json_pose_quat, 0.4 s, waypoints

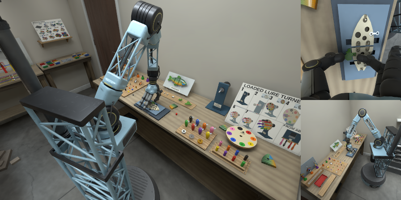R 560 -56 32, -11 -1 -99, -90 43 10, 32, tips 0 -29 158, 30 119 162, 0 26 161, -30 119 162. Base. Camera -332 -458 773, 73 35 -59, 40 -92 -4
{"arm": {"position": [0.560, -0.056, 0.032], "rotation": [0.051, 0.535, -0.843, -0.028], "gripper": 0.032, "thumb": [0.000, -0.029, 0.158], "index": [0.030, 0.119, 0.162], "middle": [0.000, 0.026, 0.161], "ring": [-0.030, 0.119, 0.162]}, "base": [0.000, 0.000, 0.000]}

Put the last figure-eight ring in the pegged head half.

{"arm": {"position": [0.566, -0.055, 0.042], "gripper": 0.033, "index": [0.030, 0.125, 0.157], "middle": [0.000, 0.027, 0.160], "ring": [-0.030, 0.125, 0.158]}}
